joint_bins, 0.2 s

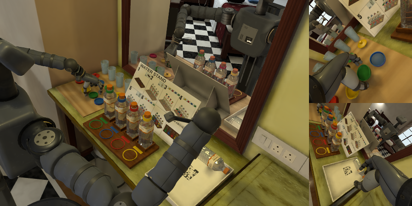R joints 97 86 -63 87 109 -92 -28, 442 -501 312, 0 0 -100, 82 57 0, 24, tips 15 20 124, 15 74 126, 6 44 74, -10 40 66, -22 39 60. L joints 80 65 -95 107 63 -45 32, 550 274 30, 0 1 -100, -94 35 1, 65, tips 15 -6 124, 24 -87 126, 6 -87 125, -10 -40 66, -22 -39 60. Torso joints 641. Base. Camera -126 -820 966, 59 53 -62, 71 -70 7

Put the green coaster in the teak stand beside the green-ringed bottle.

128 128 128 128 128 128 128 63 128 128 128 128 128 128 128 128 128 128 128 128 128 128 128 125 127 127 127 125 130 129 133 128 124 128 128 133 128 128 130 128 128 128 128 128 128 128 128 128 128 128
